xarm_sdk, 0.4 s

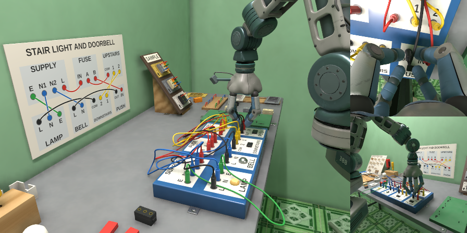R 293 -314 89, 0 0 -100, -94 -35 0, 26, tips 0 -22 158, 25 0 158, 0 22 158, -22 0 158. Base. Camera 651 449 396, -16 -93 -33, -98 18 -5
arm.set_servo_cartesian([293.5, -314.3, 88.9, -179.8, 0.1, -69.8])
arm.set_gripper_position(136)
arm.move_thumb(0.0, -22.2, 157.5)
arm.move_index(24.8, 0.0, 158.3)
arm.move_middle(0.0, 22.4, 157.6)
arm.move_ring(-22.2, 0.0, 157.6)
base.move(0.0, 0.0, 0.0)

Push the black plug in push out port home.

arm.set_servo_cartesian([275.2, -301.8, 165.2, -179.8, 0.2, -69.8])
arm.set_gripper_position(167)
arm.move_thumb(0.0, -25.2, 157.5)
arm.move_index(25.1, 0.0, 157.2)
arm.move_middle(0.0, 25.4, 157.6)
arm.move_ring(-25.2, 0.0, 157.6)
